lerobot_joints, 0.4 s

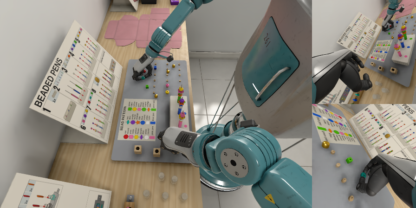R joints 60 41 -88 85 40 -32 36, 529 -181 5, 3 1 -100, 88 48 3, 7, tips 17 30 106, 18 60 108, 6 43 72. L joints 84 79 -91 135 60 -52 35, 393 250 212, 0 0 -100, -86 51 0, 13, tips 17 -27 106, 17 -66 107, 6 -44 74. Torso joints 359. Base. Camera 438 398 660, 2 -55 -84, -100 -3 -1
{"right_j1.pos": 59.8, "right_j2.pos": 41.1, "right_j3.pos": -88.1, "right_j4.pos": 84.8, "right_j5.pos": 40.4, "right_j6.pos": -32.2, "right_j7.pos": 36.1, "right_grip.pos": 7, "right_thumb_x.pos": 17.3, "right_thumb_y.pos": 30.1, "right_thumb_z.pos": 105.6, "right_index_x.pos": 18.3, "right_index_y.pos": 60.0, "right_index_z.pos": 107.5, "right_middle_x.pos": 6.4, "right_middle_y.pos": 43.2, "right_middle_z.pos": 71.8, "left_j1.pos": 84.2, "left_j2.pos": 79.1, "left_j3.pos": -90.5, "left_j4.pos": 135.4, "left_j5.pos": 60.3, "left_j6.pos": -51.5, "left_j7.pos": 34.5, "left_grip.pos": 13, "left_thumb_x.pos": 17.1, "left_thumb_y.pos": -27.4, "left_thumb_z.pos": 105.8, "left_index_x.pos": 17.4, "left_index_y.pos": -66.3, "left_index_z.pos": 107.4, "left_middle_x.pos": 6.3, "left_middle_y.pos": -43.6, "left_middle_z.pos": 74.0, "t1.pos": 359.1, "forward.pos": 0.0, "left.pos": 0.0, "turn_left.pos": 0.0}

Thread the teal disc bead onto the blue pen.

{"right_j1.pos": 61.3, "right_j2.pos": 41.6, "right_j3.pos": -88.4, "right_j4.pos": 86.1, "right_j5.pos": 42.7, "right_j6.pos": -34.2, "right_j7.pos": 35.3, "right_grip.pos": 4, "right_thumb_x.pos": 17.3, "right_thumb_y.pos": 32.0, "right_thumb_z.pos": 105.7, "right_index_x.pos": 18.6, "right_index_y.pos": 58.9, "right_index_z.pos": 107.8, "right_middle_x.pos": 6.4, "right_middle_y.pos": 43.2, "right_middle_z.pos": 70.3, "left_j1.pos": 84.2, "left_j2.pos": 79.1, "left_j3.pos": -90.5, "left_j4.pos": 135.4, "left_j5.pos": 60.3, "left_j6.pos": -51.5, "left_j7.pos": 34.5, "left_grip.pos": 14, "left_thumb_x.pos": 16.8, "left_thumb_y.pos": -27.5, "left_thumb_z.pos": 105.7, "left_index_x.pos": 17.4, "left_index_y.pos": -66.2, "left_index_z.pos": 107.3, "left_middle_x.pos": 6.3, "left_middle_y.pos": -43.8, "left_middle_z.pos": 73.5, "t1.pos": 359.1, "forward.pos": 0.0, "left.pos": 0.0, "turn_left.pos": 0.0}
